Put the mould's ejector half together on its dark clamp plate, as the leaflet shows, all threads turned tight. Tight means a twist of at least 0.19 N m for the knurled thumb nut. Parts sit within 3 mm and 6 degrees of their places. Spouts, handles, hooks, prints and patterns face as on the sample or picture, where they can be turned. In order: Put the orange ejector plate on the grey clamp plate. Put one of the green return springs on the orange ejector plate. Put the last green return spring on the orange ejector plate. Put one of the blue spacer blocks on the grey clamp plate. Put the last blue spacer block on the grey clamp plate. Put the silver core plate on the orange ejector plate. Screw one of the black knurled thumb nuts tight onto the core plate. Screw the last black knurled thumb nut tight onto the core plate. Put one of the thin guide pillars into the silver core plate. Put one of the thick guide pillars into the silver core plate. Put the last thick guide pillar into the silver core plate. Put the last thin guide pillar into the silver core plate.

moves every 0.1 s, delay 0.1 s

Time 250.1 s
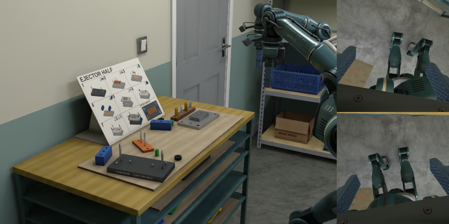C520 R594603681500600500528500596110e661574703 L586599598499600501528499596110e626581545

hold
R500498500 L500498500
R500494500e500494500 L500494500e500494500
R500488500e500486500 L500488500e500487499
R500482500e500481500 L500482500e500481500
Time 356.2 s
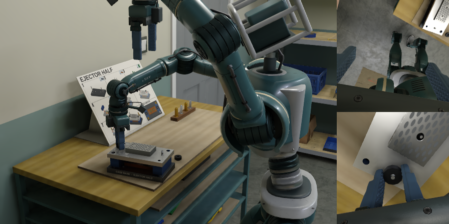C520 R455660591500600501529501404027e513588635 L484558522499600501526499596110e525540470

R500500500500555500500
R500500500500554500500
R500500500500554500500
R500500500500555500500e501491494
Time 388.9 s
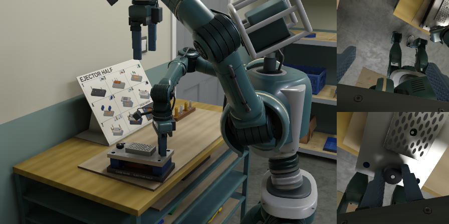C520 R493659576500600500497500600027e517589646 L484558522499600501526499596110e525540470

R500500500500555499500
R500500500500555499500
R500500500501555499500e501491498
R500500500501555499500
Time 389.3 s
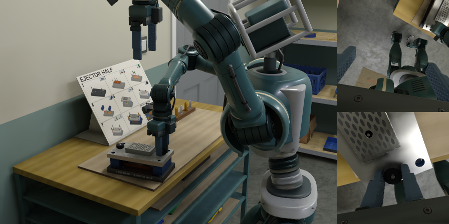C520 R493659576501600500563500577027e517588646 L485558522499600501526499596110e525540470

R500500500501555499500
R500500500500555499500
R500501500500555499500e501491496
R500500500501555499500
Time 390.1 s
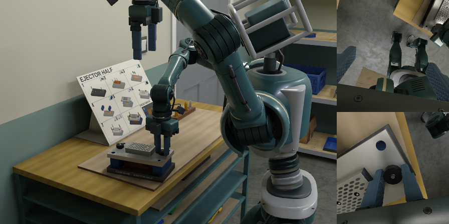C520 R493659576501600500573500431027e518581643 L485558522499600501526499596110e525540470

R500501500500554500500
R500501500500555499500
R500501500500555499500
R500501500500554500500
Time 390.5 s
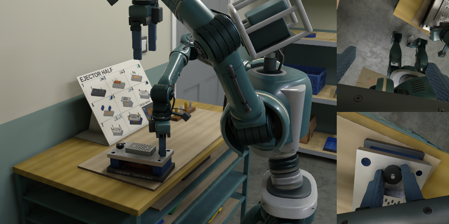C520 R493659576501600500500500400027e519576641 L485558522499600501526499596110e525540470

R500501500501555500500
R500501500501555499500e503486491
R500501500501555499500
R500501500501555499500
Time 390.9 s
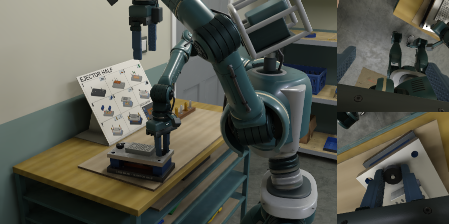C520 R493659576501600500427501432027e520571638 L485558522499600501526499596110e525540470

R500501500501553499500
R500501500501544499500
R500501500500533499500
R500501500500519499500
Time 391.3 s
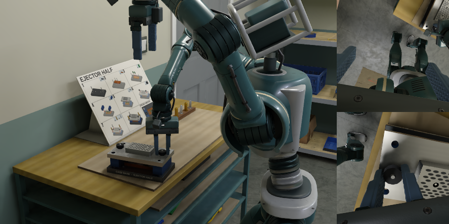C520 R493659576501600500400501500027e522565634 L485558522499600501526499596110e525540470

hold
hold
R500501500500499499510
R500501500500497499508
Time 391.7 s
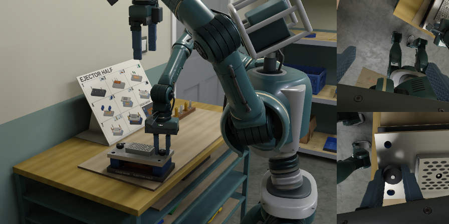C520 R493659576501600500402501518027e522564633 L485558522499600501526499596110e525540470

R500500499500487500500
R500499499500475500500
R501500500500461500500
R500500501500450500500
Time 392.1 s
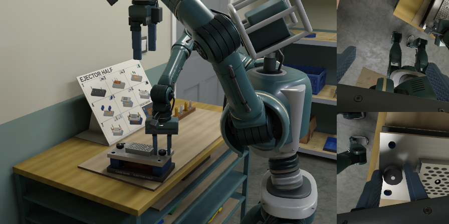C520 R493659576501600500400501498035e521566634 L485558522499600501526499596110e525540470

R500500501499446500500
R499500500499446500500
R500500500500446500500
R500500500500446501500
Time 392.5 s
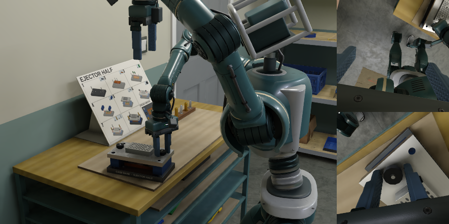C520 R493659576502600500430501429035e520572638 L484558522499600501526499596110e525540470

R500500500500445500500e498509505
R500500500500445500500
R499500500499445500500
R500500500499446500500
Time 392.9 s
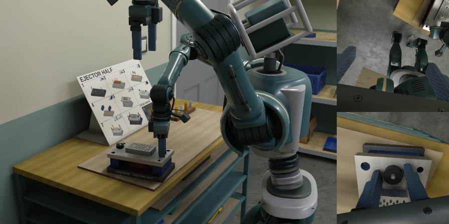C520 R493659576501600501504501400035e519577641 L484558522499600501526499596110e525540470

R500500500500446501500
R500500500500446500500e499507503
R500500500500445500500
R500500500500445500500
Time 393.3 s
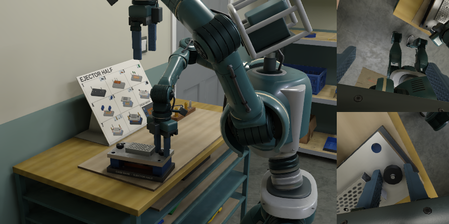C520 R493659576501600501575499434035e518581643 L484558522499600501526499596110e525540470

R500500500499446500500
R500500500499446500500e499506502
R500501500500445500500
R500500500500445501500
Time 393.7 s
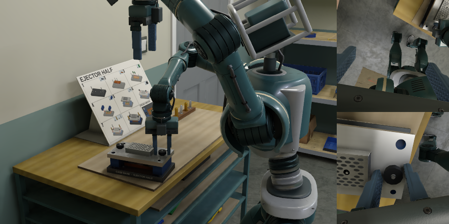C520 R493659576501600500600499510035e518585644 L484558522499600501526499596110e525540470

R500500500500446500500
R500500500500446500500
R500500500499445500500
R500500501500445500500e500504502
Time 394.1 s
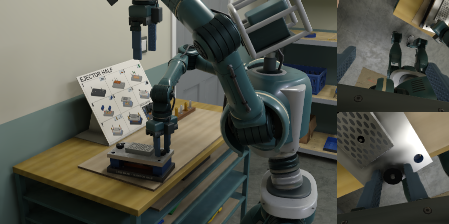C520 R493659576501600500561499579035e517588645 L484558522499600501526499596110e525540470

R500500500500445500500
R500500499500446500500
R500500500500446500500
R500500501500447500500
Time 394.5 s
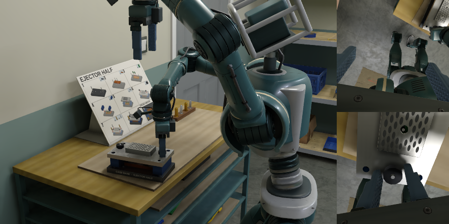C520 R493659576501600500484500599035e517590646 L484558522499600501526499596110e525540470

R500500500499455500500
R500500500499467500489e500500499
R500500500500482500500
R500500500500496500500
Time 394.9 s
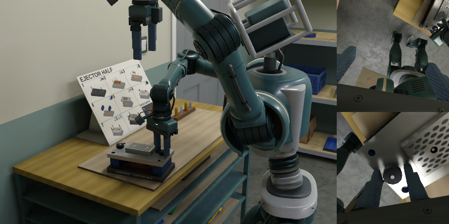C520 R493659576501600499427501568034e517592647 L484558522499600501526499596110e525540470

R499500500500512500500
R500500500501525500500
R500500500501539500495
R500500500500550500500
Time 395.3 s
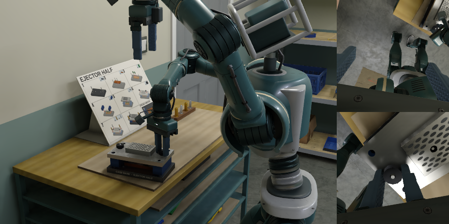C520 R494659576501600500436501577027e517592646 L485558522499600501526499596110e525540470

R499500500500553500500
R499500500501554500500e500493498
R499500500501555500500
R500500500501555500500
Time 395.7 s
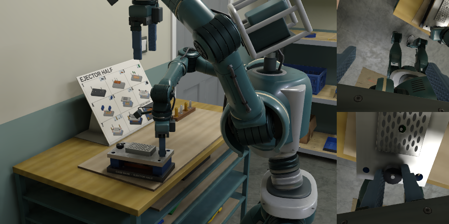C520 R494659576501600500508500600027e517590646 L485558522499600501526500596110e525540470

R500500501501554500500e501492498
R500500501500554499500
R500500500500555499500
R500500500501555499500e500492496
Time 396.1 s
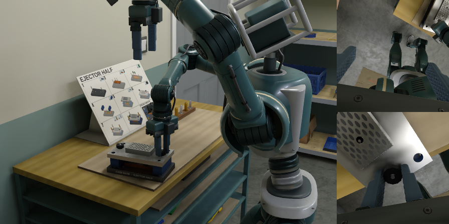C520 R493659576500600500578500563027e517587645 L484559522499600501526499596110e525540470

R500500500501555499500
R500500500501555499500
R500500500500555499500
R500500500500554499500e501490496
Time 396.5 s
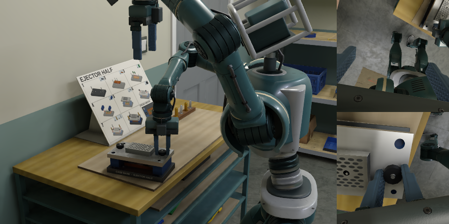C520 R493659576501600500599499486027e518584644 L485558522499600501526499596110e525540470

R500500500500554499500
R500500500500555499500
R500501500500555499500
R500501500500554499500
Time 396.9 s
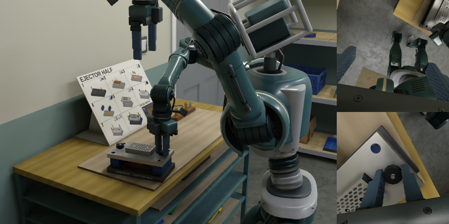C520 R493659576501600500558500419027e518580642 L485558522499600501526499596110e525540470

R500501500500554500500e502488494
R500501500500555500500
R500501500500555499500
R500501500500554499500
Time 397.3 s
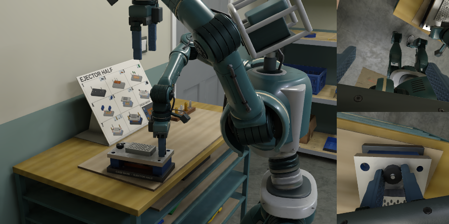C520 R493659576501600500480500402027e519575640 L485558522499600501526499596110e525540470

R500501500501554499500
R500501500501555499500e503486490
R500501500501555499500
R500501500501553499500
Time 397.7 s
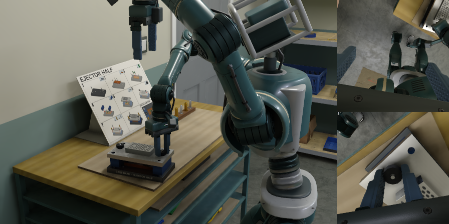C520 R493659576501600499415501447027e520570638 L485558522499600501526499596110e525540470

R500501499501544499500
R500501499501533499500
R500501499500518500500
R500501499500506500500
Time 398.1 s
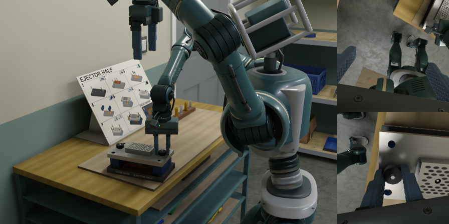C520 R493659577501600500400501510027e522565634 L485558522499600501526499596110e525540470

hold
hold
R500500500500500500500
hold
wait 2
